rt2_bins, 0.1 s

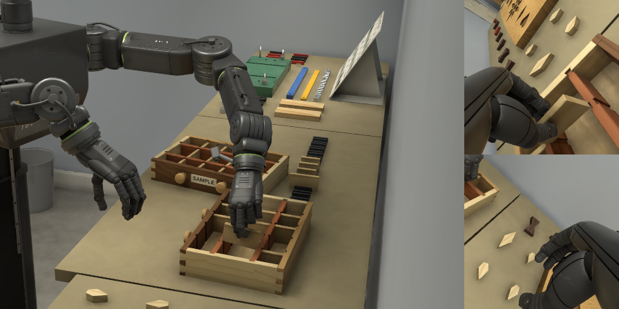R 523 -255 217, 0 1 -100, 96 27 0, 39, tips 13 14 104, 18 65 106, 3 65 105, -10 65 103, -23 67 91. L 623 3 86, 17 4 -99, -27 96 -1, 3, tips 13 -31 105, 20 -46 106, 7 -47 105, -9 -36 47, -19 -35 43. Base. Camera 1162 -1037 720, -45 81 -38, 87 50 4

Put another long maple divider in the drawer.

0 128 128 128 128 128 128 133 128 128 128 128 128 128 128 128 128 128 128 128 128 128 128 128 128 127 130 123 128 255 128 128 128 128 128 128 128 128 128 128 128 128 128 128 128 128 128 128
